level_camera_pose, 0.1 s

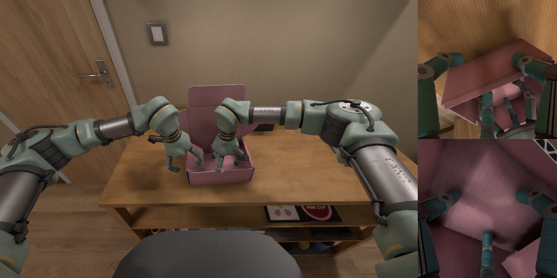R 57 508 414, -2 100 1, -99 -2 -15, 88, tips 0 -52 147, 45 26 147, -45 26 147. L -82 463 395, 18 97 19, -26 -14 96, 76, tips 0 46 147, 39 -23 147, -40 -23 147. Base. Head -1 42. Camera 526, 0 67 74, 100 0 0
R514627354498600501401498485088t500500500i500500500m500500500 L480616349518597519474486596076t500500500i500500500m500500500 B500500500 E500500

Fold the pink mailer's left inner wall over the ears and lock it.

R514630353498600502401498485097t500497500i505509501 L478616349504597524490477597074i501500500m505499500 E499500
